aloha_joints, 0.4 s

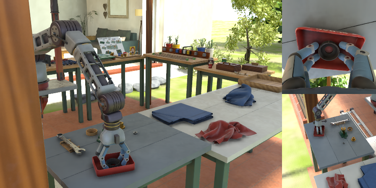R joints -4 69 66 0 46 -75, 895 43 20, 1 0 -100, 20 98 0, 53, tips 19 -34 147, 18 35 147, -18 35 147, -18 -35 147. Torso joints 556. Camera 1692 -491 590, -73 62 -29, 65 76 0
[-0.062, 1.198, 1.143, -0.002, 0.795, -1.304, 0.42, 0.019, -0.034, 0.147, 0.018, 0.035, 0.147, -0.018, 0.035, 0.147, -0.018, -0.035, 0.147, 0.556]

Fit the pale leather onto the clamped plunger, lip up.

[-0.065, 1.094, 1.210, -0.002, 0.833, -1.327, 0.49, 0.019, -0.038, 0.147, 0.018, 0.039, 0.147, -0.018, 0.039, 0.147, -0.018, -0.039, 0.147, 0.556]
